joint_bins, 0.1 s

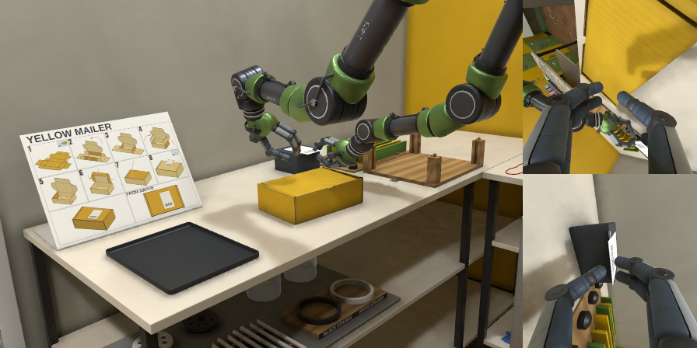R joints 4 15 62 5 -35 -8, 751 -252 876, 99 1 -14, 14 0 99, 11, tips 0 -14 143, 12 15 145, -12 14 145. L joints -9 32 67 15 -85 -144, 609 24 951, -44 -51 -74, 80 15 -58, 20, tips 0 19 145, 12 -18 147, -12 -18 147. Torso joints 703. Base. Camera -402 1020 1306, 72 -63 -28, -67 -74 -5

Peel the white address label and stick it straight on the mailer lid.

128 131 124 128 129 129 18 128 122 131 128 132 130 128 132 130 128 128 128 128 128 128 40 128 128 128 128 128 128 128 128 128 128 128 128 128
